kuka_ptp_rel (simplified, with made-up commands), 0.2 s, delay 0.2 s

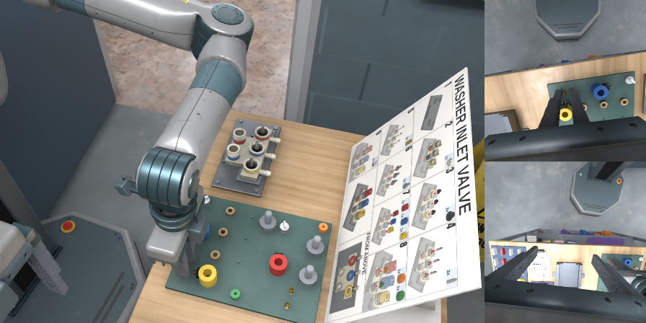R joints 101 56 -81 124 -74 101 -109, 475 -278 238, 0 0 -100, 0 100 0, 128. L joints 77 12 -86 98 -102 93 -89, 550 -38 28, -1 0 -100, -10 100 0, 21. Torso joints 713. Camera 777 -346 776, -23 59 -78, 93 36 0

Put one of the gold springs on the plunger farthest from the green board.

L: PTP_REL {A1 0.00, A2 -0.05, A3 -0.02, A4 -0.06, A5 0.03, A6 0.03, A7 0.00}
